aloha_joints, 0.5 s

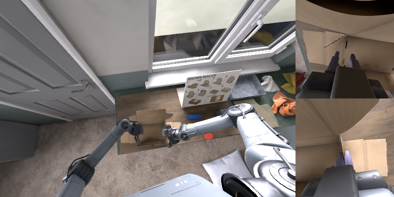R joints 37 42 -112 102 -2 -59 116, 269 -185 43, 36 -4 -93, -15 -99 -2, 6. L joints 20 15 -62 80 -63 -62 106, 303 39 55, 0 1 -100, -25 -97 -1, 36. Torso joints 706. Base. Head -17 69. Camera 214 -16 963, 35 -10 -93, -29 -96 0
[0.351, 0.264, -1.078, 1.388, -1.108, -1.085, 1.849, 0.38, 0.640, 0.734, -1.961, 1.773, -0.031, -1.034, 2.028, 0.07, 0.706, 0.000, 0.000, 0.000, -0.289, 1.201]

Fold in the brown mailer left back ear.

[0.349, 0.267, -1.079, 1.392, -1.106, -1.085, 1.849, 0.00, 0.615, 0.757, -1.864, 1.778, -0.181, -0.994, 2.082, 0.00, 0.706, 0.000, 0.000, 0.000, -0.289, 1.201]
